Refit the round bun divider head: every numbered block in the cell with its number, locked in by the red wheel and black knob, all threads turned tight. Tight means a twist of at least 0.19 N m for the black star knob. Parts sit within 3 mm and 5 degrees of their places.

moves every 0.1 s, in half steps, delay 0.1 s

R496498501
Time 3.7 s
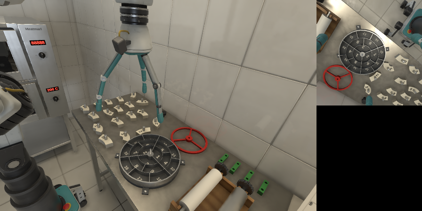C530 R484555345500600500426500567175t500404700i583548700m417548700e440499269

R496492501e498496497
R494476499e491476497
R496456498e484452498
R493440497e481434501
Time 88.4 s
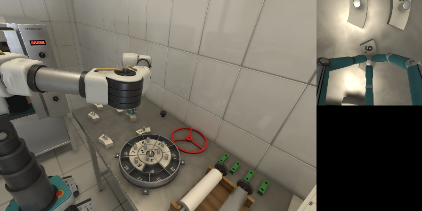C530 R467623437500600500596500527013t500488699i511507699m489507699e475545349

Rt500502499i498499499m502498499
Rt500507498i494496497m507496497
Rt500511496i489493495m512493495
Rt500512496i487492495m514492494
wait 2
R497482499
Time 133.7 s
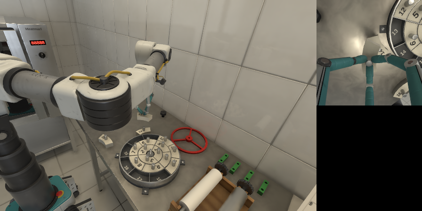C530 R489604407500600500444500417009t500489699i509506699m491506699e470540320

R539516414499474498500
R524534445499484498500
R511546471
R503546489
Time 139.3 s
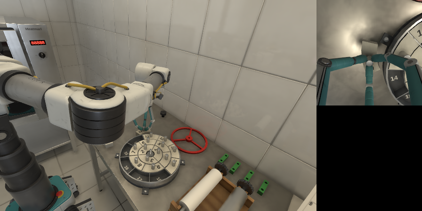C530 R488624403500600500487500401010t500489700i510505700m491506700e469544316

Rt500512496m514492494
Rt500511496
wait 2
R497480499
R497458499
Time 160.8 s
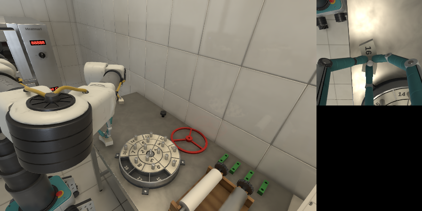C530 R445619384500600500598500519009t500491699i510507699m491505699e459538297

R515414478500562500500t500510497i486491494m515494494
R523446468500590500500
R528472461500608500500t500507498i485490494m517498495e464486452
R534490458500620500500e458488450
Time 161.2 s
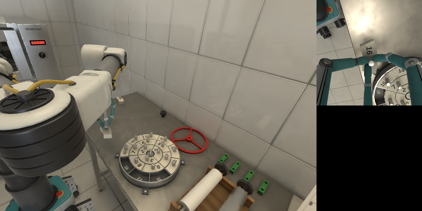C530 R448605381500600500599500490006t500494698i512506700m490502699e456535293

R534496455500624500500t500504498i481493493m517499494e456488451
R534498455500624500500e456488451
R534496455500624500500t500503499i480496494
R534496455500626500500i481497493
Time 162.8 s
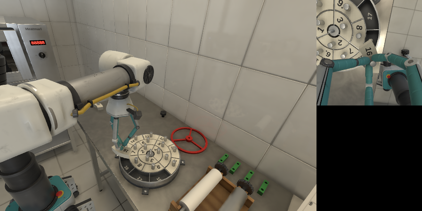C530 R472604353500600499403500474006t500495698i511506700m491505699e435528273

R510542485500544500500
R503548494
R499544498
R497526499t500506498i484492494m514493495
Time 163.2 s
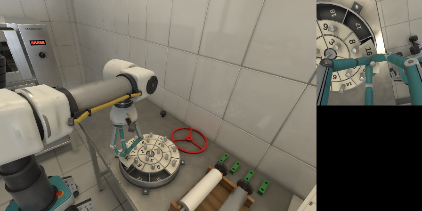C530 R475610349500600499400500506006t500495698i511505700m491505699e434527272

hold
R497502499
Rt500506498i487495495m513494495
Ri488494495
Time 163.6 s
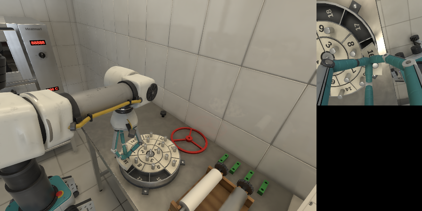C530 R475613349500600499400500507000t500497697i506502698m494503698e434527272

Rt500497502i500501501m500501501
Rt500500502i498500501m502499501
Rm503499501
Rt500496501i500501500m500501500
R497490499t500490500i505504499m495504499
R497478499t500486500i509506500m490506499
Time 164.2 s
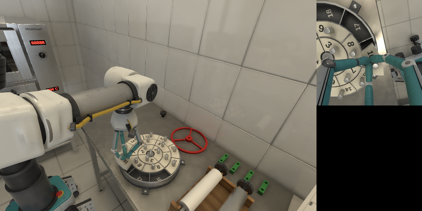C530 R475614349500600499400500507003t500493700i508504700m493504700e434527272

R490474499504500500500t500487500i511507500m488507500
R481478499511500499500t500492500
R474488499515500498500
R471496498516500500500
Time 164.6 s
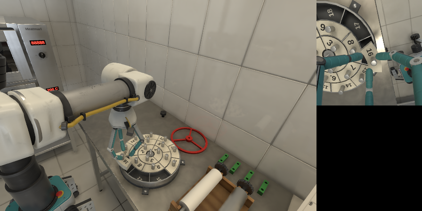C530 R474610349500600502400500507032t500478700i519511699m481511700e432526271

R477500499513500499500
hold
hold
hold
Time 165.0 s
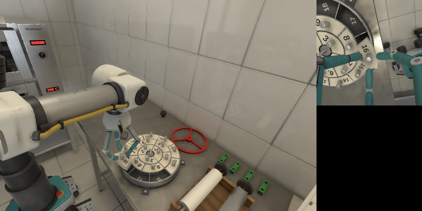C530 R471610349501600509400500507033t500478700i519511699m480512700e425526267

hold
R499506503t500504500i497498500m504498500
R499516503t500505500i496497500m505497500
R498524504t500505500
R498526504t500505500i496498500m505497500
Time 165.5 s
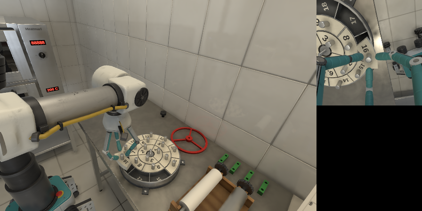C530 R471612349501600509400500507026t500481700i517510699m483510700e425526267

R498520504t500505500i496498500m505497500
Rt500505500i496498500m505497500
Rt500505500i496498500m505497500
R498500501t500505500i496498500m505497500
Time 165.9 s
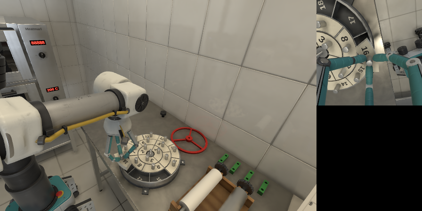C530 R471615350500600509400500507013t500488700i512507699m489506700e426526268

Rt500502499i498499499m503498499
Rt500505497i493495497m508495496
Rt500510496i488492495m513492494
Rt500511496i486492494m514492493
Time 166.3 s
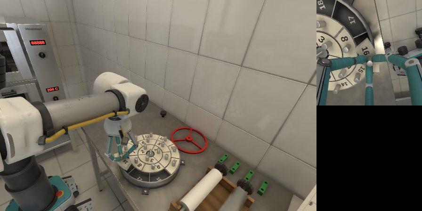C530 R471616350501600509400500507010t500489699i511506699m491505700e427526268

Rm514492494
hold
hold
R498486501
R498476501498502501500
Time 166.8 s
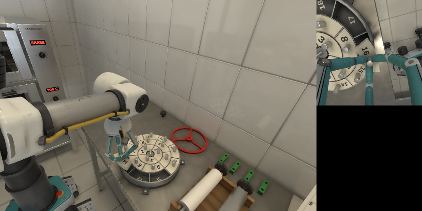C530 R471616350501600509400500507009t500490699i511506699m491505699e427526268

R504474500498514504500
R512480500494528506500e516504507
R519488501492538507500e528510517
R522496502491544508500
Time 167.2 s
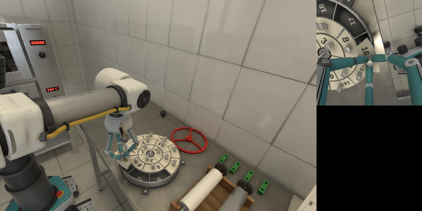C530 R472613350499600508401498513009t500490699i511506699m491505699e427525268

R517504502492534507500
R510508501496522505500
R503508501498510501500
hold
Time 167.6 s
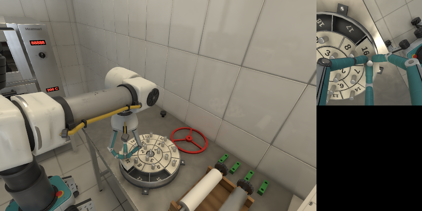C530 R475613349497600504406495533009t500490699i511506699m491505699e432527271

hold
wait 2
R498498501
R498502501
R498506501
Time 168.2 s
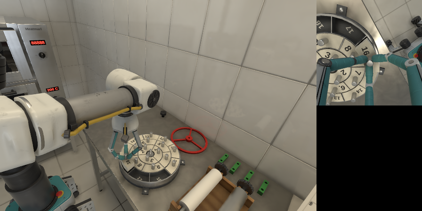C530 R475614349497600504406496534009t500490699i511506699m491505699e432527271

R497508502
R496508500
R496506500
R498506501
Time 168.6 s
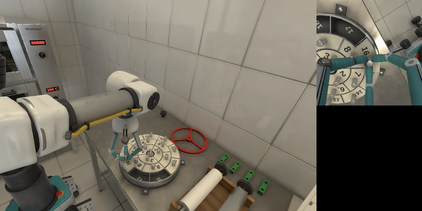C530 R475616349497600504406496534009t500490699i511506699m491505699e432527271

R498506501
R498506501
R498508501
R496510500
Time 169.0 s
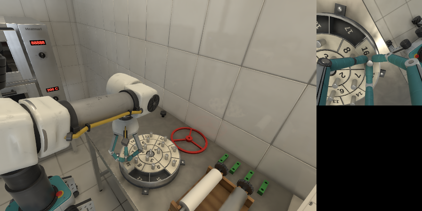C530 R475617349497600504406496534009t500490699i511506699m491505699e433527271

R496512500
R496512500
R498512501
R498512501
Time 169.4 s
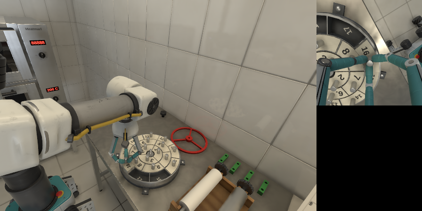C530 R475620349497600504406496534009t500490699i511506699m491505699e433527272

R498512501
hold
hold
hold
